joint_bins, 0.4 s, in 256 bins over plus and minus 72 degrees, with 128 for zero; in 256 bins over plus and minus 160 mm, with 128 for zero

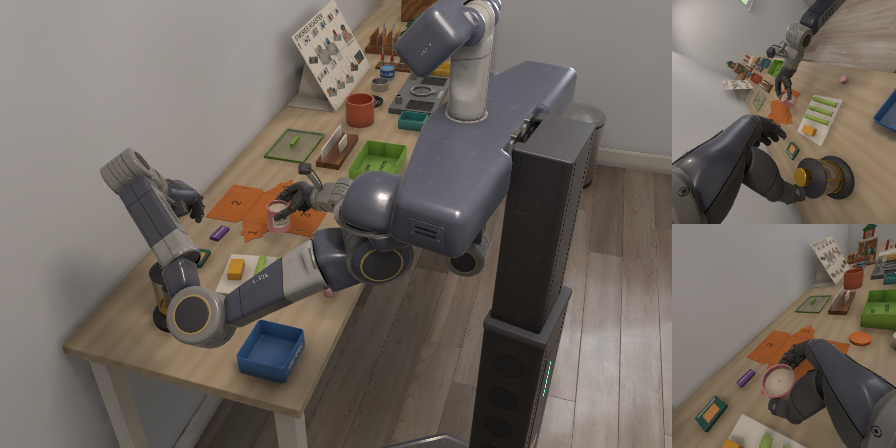R joints -20 4 9 100 -31 -49 99, 569 -168 922, 70 38 -61, 48 -88 0, 49, tips 14 15 124, 24 79 125, 6 79 125, -10 43 56, -22 42 51. L joints 38 72 -54 72 90 -91 -70, 565 168 1081, 24 -2 -97, 7 100 0, 81, tips 15 1 124, 21 -94 126, 4 -95 125, -12 -95 122, -28 -96 107. Torso joints 628. Base. Camera -313 935 1882, 44 -68 -59, -85 -52 -4

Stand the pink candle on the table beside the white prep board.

128 126 128 116 122 138 137 89 128 128 128 128 128 128 128 128 128 128 128 128 128 128 128 124 129 128 118 129 127 125 137 128 116 128 128 135 128 128 134 128 128 136 128 128 136 129 128 128 128 128
